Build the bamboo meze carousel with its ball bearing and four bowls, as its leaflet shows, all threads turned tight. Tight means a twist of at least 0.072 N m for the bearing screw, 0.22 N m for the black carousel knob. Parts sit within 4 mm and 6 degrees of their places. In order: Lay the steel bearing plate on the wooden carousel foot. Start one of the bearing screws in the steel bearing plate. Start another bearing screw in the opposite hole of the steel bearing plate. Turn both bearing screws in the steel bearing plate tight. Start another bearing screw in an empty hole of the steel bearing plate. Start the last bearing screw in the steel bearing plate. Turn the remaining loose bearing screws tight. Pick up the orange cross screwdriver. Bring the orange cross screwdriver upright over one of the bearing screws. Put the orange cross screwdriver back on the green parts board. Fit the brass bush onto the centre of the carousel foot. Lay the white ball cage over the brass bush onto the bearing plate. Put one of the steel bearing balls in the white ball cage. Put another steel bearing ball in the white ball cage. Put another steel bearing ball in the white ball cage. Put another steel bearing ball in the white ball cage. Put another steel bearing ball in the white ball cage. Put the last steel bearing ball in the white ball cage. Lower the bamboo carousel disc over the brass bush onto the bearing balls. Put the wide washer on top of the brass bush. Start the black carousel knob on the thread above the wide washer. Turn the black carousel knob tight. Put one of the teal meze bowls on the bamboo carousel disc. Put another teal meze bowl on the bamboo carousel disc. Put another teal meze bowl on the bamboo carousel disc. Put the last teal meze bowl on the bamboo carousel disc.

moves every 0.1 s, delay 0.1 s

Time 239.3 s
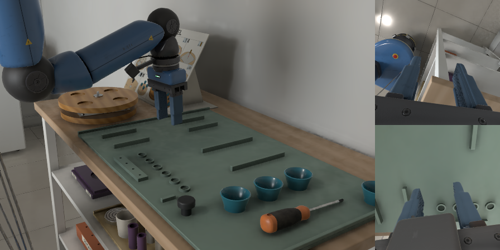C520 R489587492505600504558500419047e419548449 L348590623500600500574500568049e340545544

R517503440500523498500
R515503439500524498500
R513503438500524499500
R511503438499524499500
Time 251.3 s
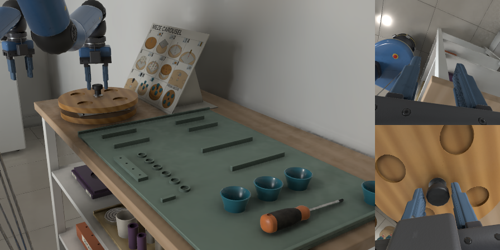C520 R425587577500600500402500480041e420533498 L348590623500600500574500568049e340545544

hold
R500500500500477500500
R500500500500455500500
R500499500500448500500
R500499500500447500500
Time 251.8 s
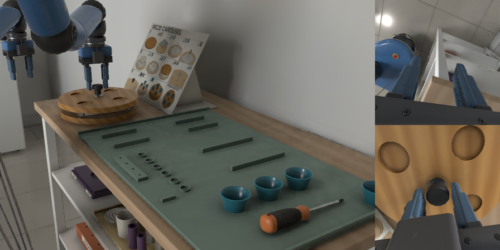C520 R425587577500600500420500440041e420533498 L348590623500600500574500568049e340545544

R500500500500447500500
R500500500500447500500
R500500500500447500500
R500500499500447500500
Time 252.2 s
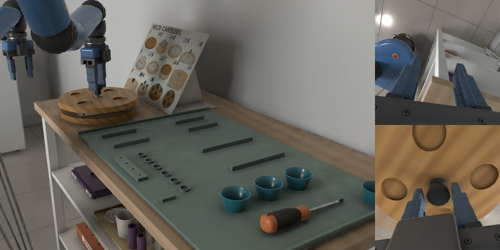C520 R425587578500600500490500401041e420533498 L348590623500600500574500568049e340545544

R500499499500447500500
R500499500500447500500
R500500500500447500500
R500500500500447500500
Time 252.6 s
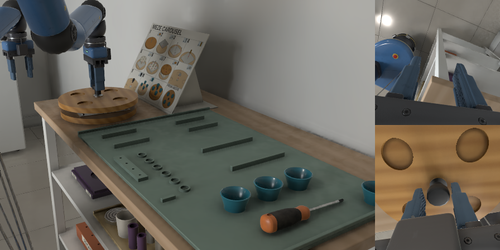C520 R425587577500600500573500432041e420533498 L348590623500600500574500568049e340545544

R500500500500447500500
R500500500500447500500
R500500499500447500500
R500499499500447500500
